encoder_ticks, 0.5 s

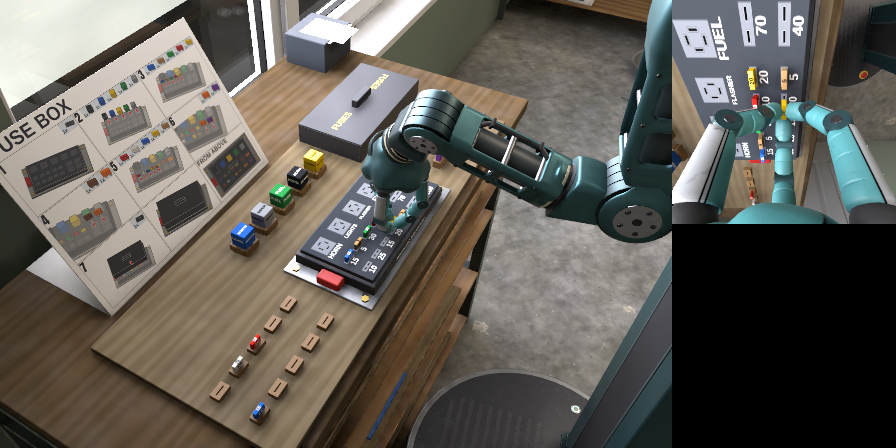R joints -3 -13 123 -26 -81 -140, 350 -33 73, -1 0 -100, -77 64 1, 4, tips 0 -10 152, 9 5 152, -9 5 152. Torso joints 750. Base. Camera 192 638 756, 25 -66 -71, -94 -35 -1
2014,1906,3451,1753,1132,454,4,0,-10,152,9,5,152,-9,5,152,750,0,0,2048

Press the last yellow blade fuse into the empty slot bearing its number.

2025,1898,3445,1761,1152,458,0,0,4,144,-9,-6,140,8,-5,140,750,0,0,2048
